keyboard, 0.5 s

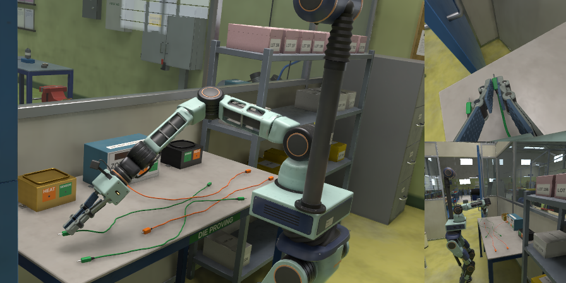R -332 624 1213, -60 68 -42, -57 0 82, 11. Base. Camera 1515, 3 27 96, 99 -11 0

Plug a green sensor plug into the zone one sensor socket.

> d32 r7 w106 e16 x11
